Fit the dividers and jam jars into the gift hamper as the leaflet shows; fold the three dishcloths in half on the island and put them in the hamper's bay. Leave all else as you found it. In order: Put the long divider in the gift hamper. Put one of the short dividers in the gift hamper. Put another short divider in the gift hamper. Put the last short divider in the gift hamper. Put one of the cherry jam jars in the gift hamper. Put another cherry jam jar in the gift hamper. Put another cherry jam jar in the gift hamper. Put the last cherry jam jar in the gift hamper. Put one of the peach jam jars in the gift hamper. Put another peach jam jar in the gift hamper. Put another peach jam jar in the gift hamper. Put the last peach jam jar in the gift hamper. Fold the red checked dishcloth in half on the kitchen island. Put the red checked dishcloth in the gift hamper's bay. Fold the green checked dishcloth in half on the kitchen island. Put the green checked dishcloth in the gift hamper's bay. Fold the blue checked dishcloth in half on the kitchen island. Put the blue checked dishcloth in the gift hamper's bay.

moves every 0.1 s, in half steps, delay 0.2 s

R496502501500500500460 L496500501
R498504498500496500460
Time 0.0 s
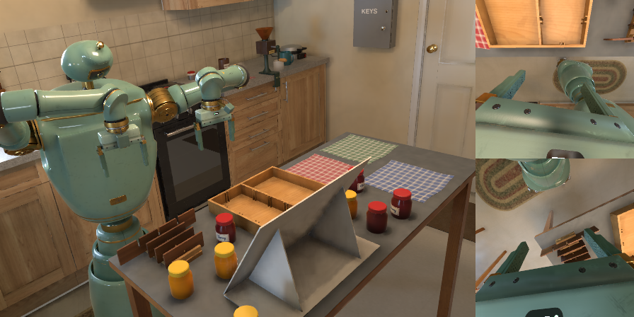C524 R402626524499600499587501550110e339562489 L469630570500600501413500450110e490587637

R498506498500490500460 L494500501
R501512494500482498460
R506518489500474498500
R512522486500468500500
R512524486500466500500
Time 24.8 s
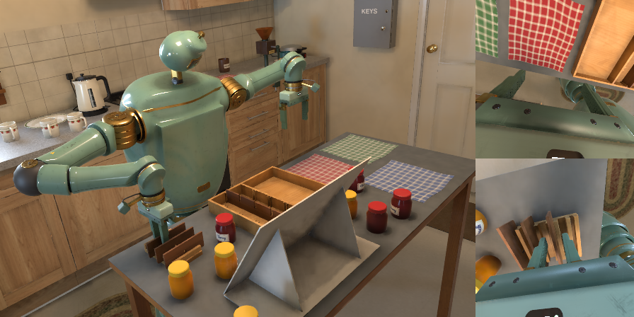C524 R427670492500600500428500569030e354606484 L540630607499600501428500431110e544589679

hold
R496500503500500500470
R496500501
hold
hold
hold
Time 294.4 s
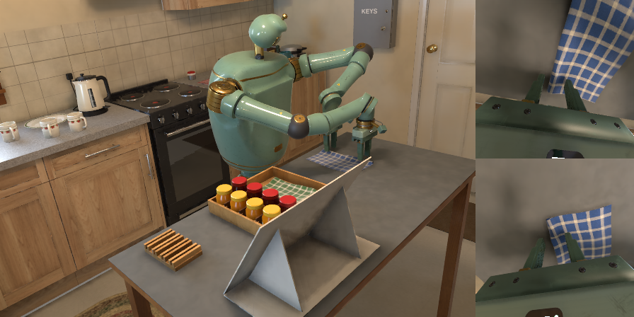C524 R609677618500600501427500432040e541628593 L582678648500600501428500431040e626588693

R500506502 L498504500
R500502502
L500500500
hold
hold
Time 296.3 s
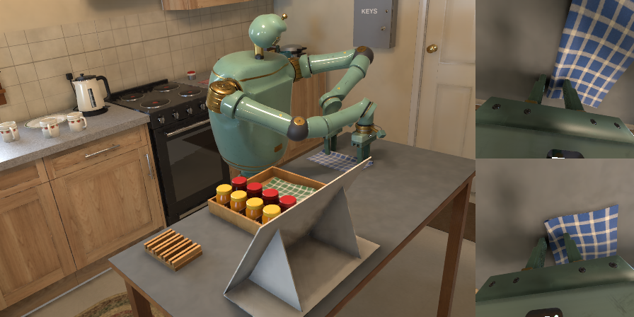C524 R609680618499600500427499432029e541630594 L582681648500600500428500431028e627590693

R500502502502500500494 L500502502500502500494
hold
R500502502500500498494 L500502502500500498494
hold
R498504500500500500494 L502502502502500500494
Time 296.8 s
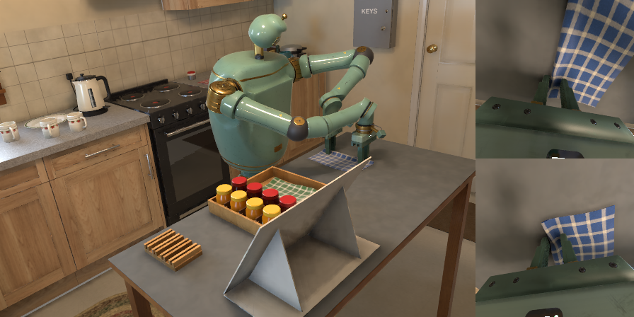C524 R609680618500600500427500431018e541630594 L582681648500600500428500431017e627590693

hold
R500502500502500500496 L500502502500500500496
hold
R498504498500500500497 L500504500500500500497
hold
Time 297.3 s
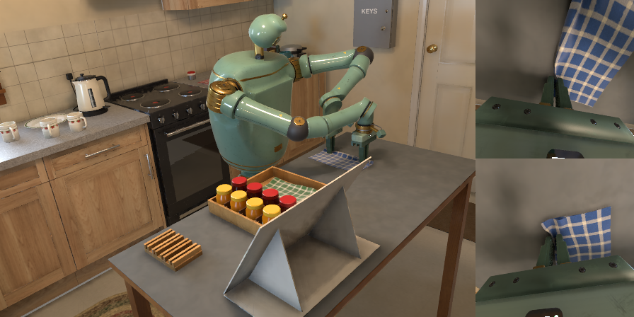C524 R609680618500600501427500431009e541630593 L582681648500600500428500431006e627590693

L500502498
hold
R498504498500500502497
R498504498500500502504
R498506498500500502504
hold
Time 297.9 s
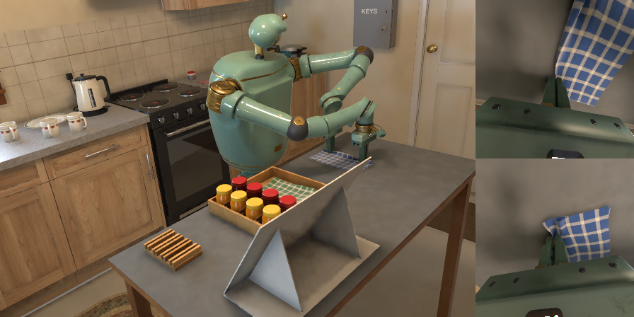C524 R609679618500600500427500431004e541630594 L582681648500600500428500431002e627590693

R496504499
R496504499500500500500
L498502498
R498506498
hold
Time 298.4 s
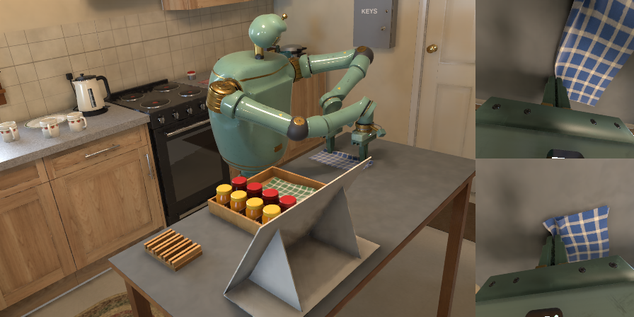C524 R609679618500600500427500431004e541630593 L582681648500600500428500431002e627590693

hold
R495498497 L497494496
R495490495 L495486495
R493476493500500500504 L493472493
R493462495500500500500 L493460491500500498500
R491454491 L491454491
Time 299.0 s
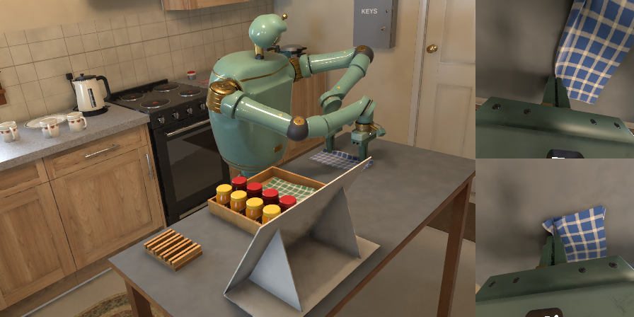C524 R608676617500600500427501431002e541629592 L581677647500600500427500431002e626588692

R490454489 L490456489
R490458487 L490458489
R490458487 L490458487
R490456487 L488456486
R490456487 L488456486
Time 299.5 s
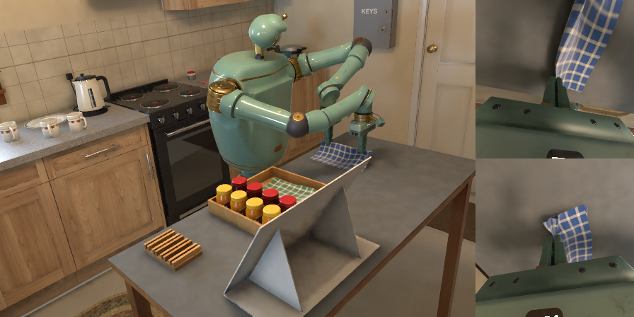C524 R606664614500600500427500431002e540623586 L579665644500600500427500431002e624579691

R489458483 L488458486
R488460486 L488460486
R488460486 L488458486
R488458486 L488458486
R488458486 L487458484
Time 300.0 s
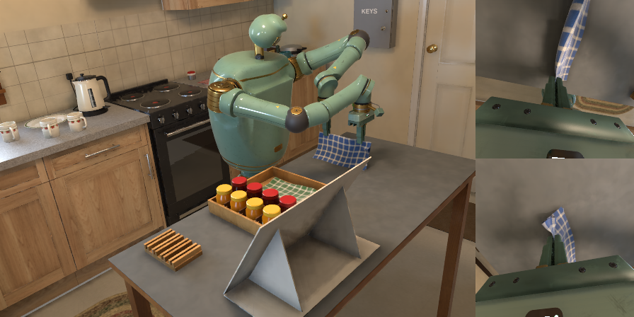C524 R603654610500600500427500431002e539616581 L576655640501600500428500431002e620571690

R487460484 L487460484
R487462480 L485462482
R485466478 L483464478
R482468474 L480468475
R480470473 L480470473
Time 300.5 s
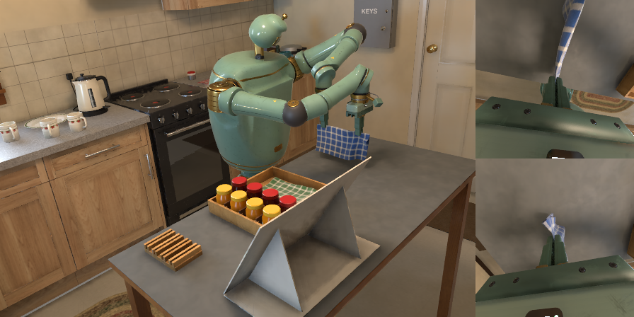C524 R600644606500600500427500431002e536608576 L573645635501600500428500431002e615564687

R479472471 L479474471
R479474469 L479474471
R479474469 L477474469
R477476471 L475476469
R475482469 L475482469
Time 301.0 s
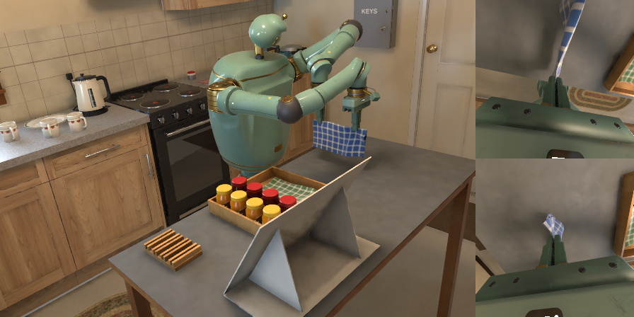C524 R594637597500600500427500431002e531603569 L567637627501600500428501431002e610560681

R473486468 L475486467
R473492468 L473490468
R471494468e474504476 L469494468
R469498468 L467498469
R469500468 L467500467
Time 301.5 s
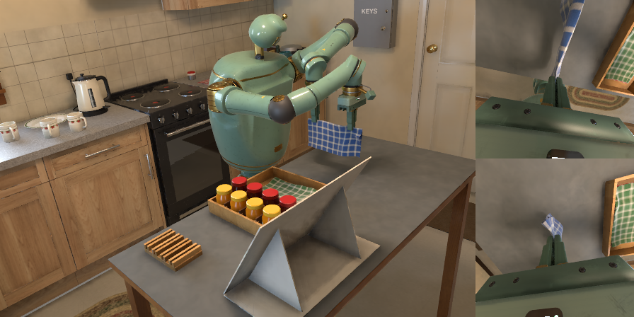C524 R588634589500600500427500431002e524601562 L560635619501600500428501431002e603558673

R469500466 L469500466
R469498466e464486475 L469500468
R469498468e466484477 L467500469
R469498468 L467500469
R469500468 L469500468
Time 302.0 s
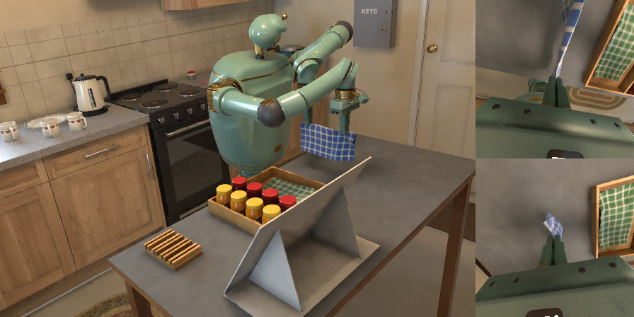C524 R579634581500600500427500431002e515600556 L552635610501600501428501431002e595559664

R471498468 L471498468
R476498477 L476500475
R483498484 L481500485
R491500493
R498500498 L498498498
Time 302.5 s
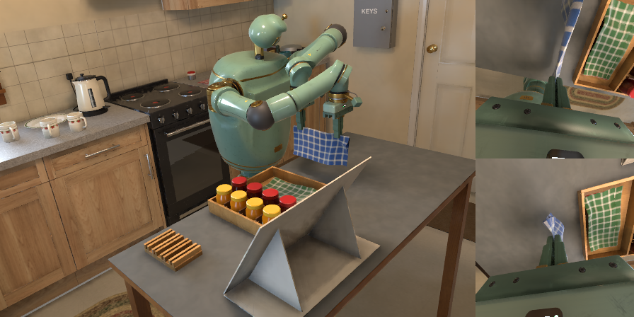C524 R572634574500600500427500431002e507600551 L545635603501600500428501431002e588561658

hold
hold
hold
hold
hold
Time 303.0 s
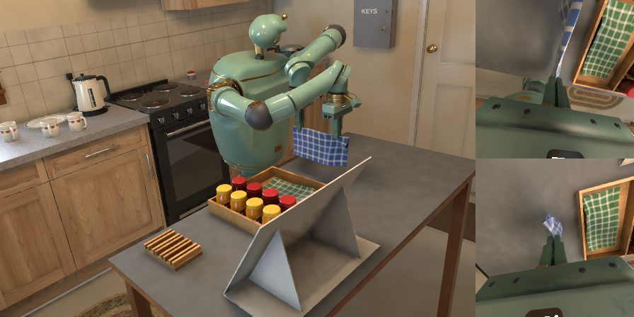C524 R572634573500600500427500431002e507601551 L545635603501600500428501431002e588561658

hold
hold
hold
hold
hold
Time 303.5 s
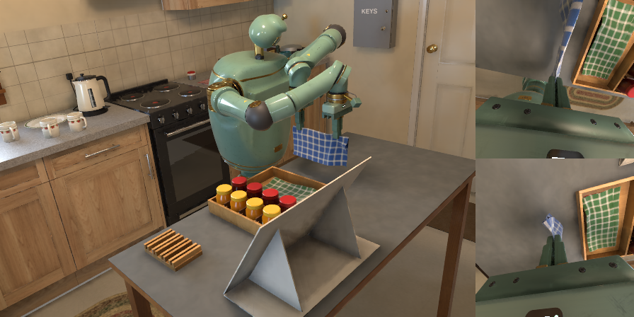C524 R572634573500600500427500431002e507601551 L545635603501600500428501431002e588561658

hold
hold
hold
hold
hold
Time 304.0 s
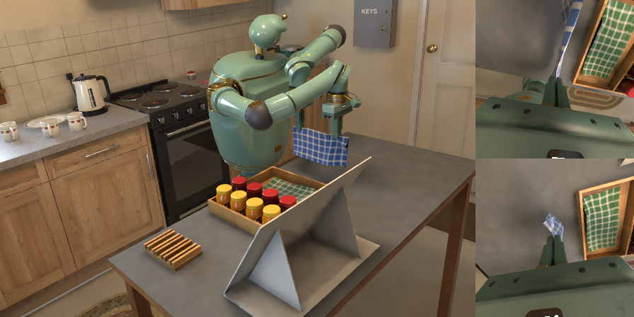C524 R572634573500600500427500431002e507601551 L545635603501600500428501431002e588561658

hold
hold
hold
hold
hold
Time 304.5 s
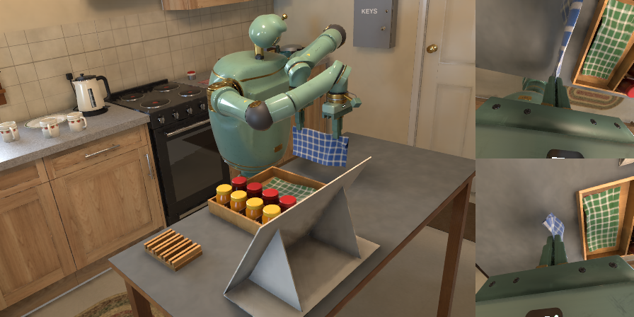C524 R572634573500600500427500431002e507601551 L545635603501600500428501431002e588561658

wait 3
B500498500
B499491500
L498500500 B498482500
B497472500
B496463500
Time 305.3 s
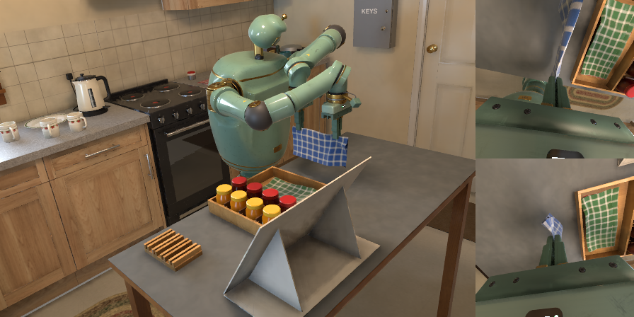C524 R570634571499600500427500431002e504601549 L543635601500600500428500431002e585561655

B495457500
B494453500
B494450500
B494450500
B494451500
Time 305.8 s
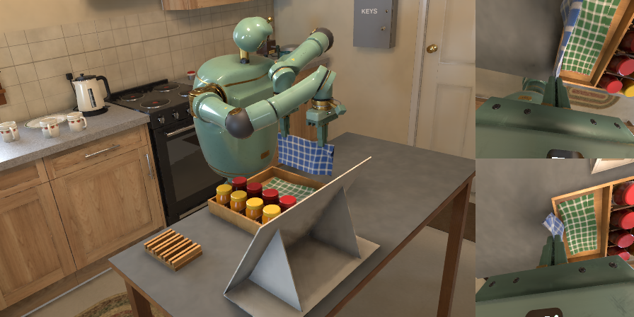C524 R553634556500600500427500431002e487601533 L526635585501600500428501431002e568561640

B495455500
B496463499
B496470499
B497479500
R501498504498500500500 B499489500
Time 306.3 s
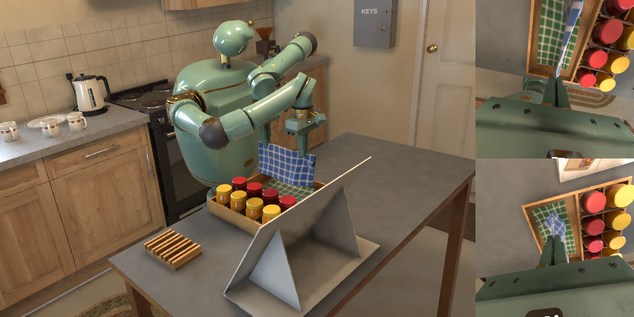C524 R537634540500600501427500431002e471601519 L509635570501600500427501431002e552561625

hold
hold
R500498502
hold
hold
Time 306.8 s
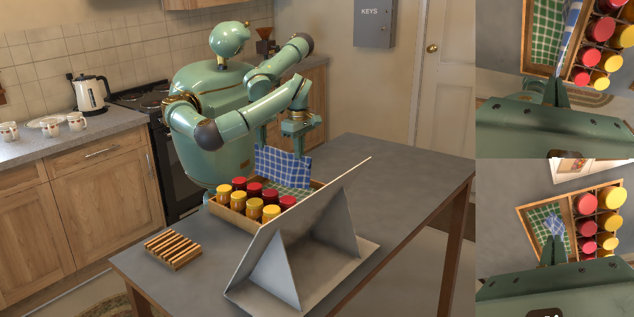C524 R535634539499600500427499431002e469600517 L508635568501600500427500431002e550561623

hold
hold
hold
R498502500 L498502500
R500506498 L500508498
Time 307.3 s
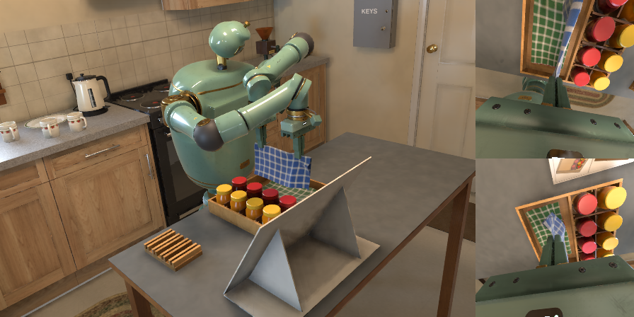C524 R535634539500600500427500431002e469600517 L508635568501600500427501431002e550561623

R499514496 L499514496
R497518494 L497518496
R495520495 L495518495
R495518493 L495518495
R493516493 L495518493498500502500
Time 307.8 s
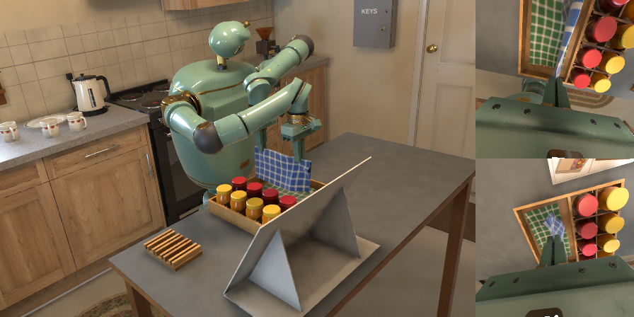C524 R534638538500600500427500432002e468603516 L507639567501600500427501431002e550563621

R493516493 L493518493
R495512495 L493514495500500500500
R495508497500498500500 L495508497
R496504499 L498502498
L498500500
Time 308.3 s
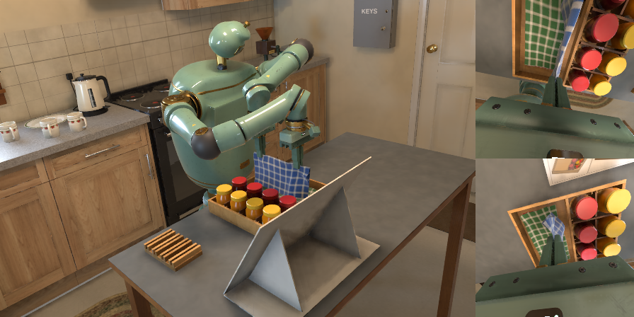C524 R533642536500600500428500431002e466607516 L506643565500600500428500431002e549566619

hold
hold
hold
hold
hold
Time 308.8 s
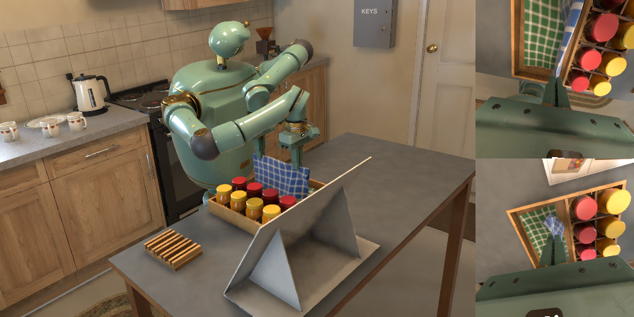C524 R533642536500600500428500431002e466607516 L506643565500600500427500431002e549566619

hold
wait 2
R497500496 L496502499
R493504495 L493504495
R490508489 L489508492
R488510488 L486510488e494518487
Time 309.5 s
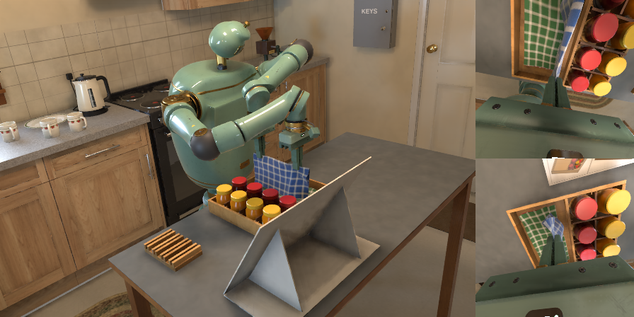C524 R532642535500600500428500431002e466607515 L505643565500600500428500431002e548566618

R488512488 L488512488e500524488
R491514491500502498500 L491514491e500524488
R498514498 L498516498e503516493
R505514505500500500500 L503516506e510514499
R510516511 L510516511e513506504
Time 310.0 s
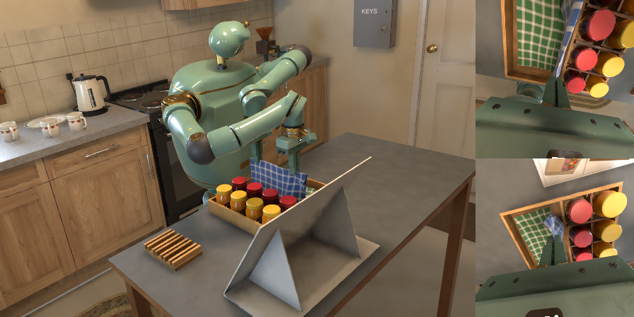C524 R530645533500600500427500432002e462610514 L503646562500600500427500431002e548571615

R512516512 L512516512e515506506
R512516512 L512514514
R512516514 L512514514
R514514514 L514514514
R514512514 L515514516
